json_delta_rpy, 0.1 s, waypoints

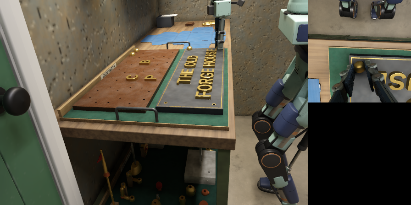R 342 -40 903, 0 0 -100, -30 95 0, 25. Base. Camera 318 1087 1202, 26 -85 -46, -96 -25 -9

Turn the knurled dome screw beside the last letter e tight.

{"arm": {"position": {"x": -0.9, "y": 0.8, "z": 0.3}, "rotation": {"roll": 0.4, "pitch": 0.3, "yaw": -8.6}, "grip": 0.25}, "base": {"forward": 0.0, "left": -0.5, "turn_left": 0.0}}
